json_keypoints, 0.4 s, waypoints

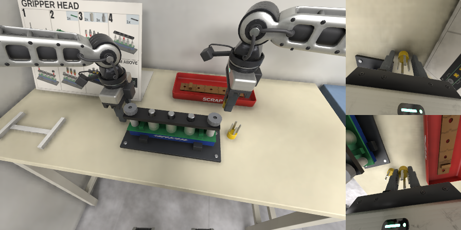R 440 -153 931, 1 0 -100, 99 -15 1, 25. L 460 161 865, 0 0 -100, 99 -15 0, 46. Base. Head 1 49. Camera 118 1 1249, 65 1 -76, 1 -100 0
{"right": {"points": [439.1, -153.4, 1051.1, 417.5, -149.6, 931.0, 462.0, -156.3, 931.2]}, "left": {"points": [460.5, 161.9, 985.0, 493.0, 156.6, 865.1, 428.0, 166.2, 865.0]}, "base": [0.0, 0.0, 0.000], "head": [0.014, 0.857]}

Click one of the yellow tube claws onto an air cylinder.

{"right": {"points": [384.8, -35.1, 1117.4, 375.1, -33.4, 997.4, 394.9, -36.4, 997.5]}}
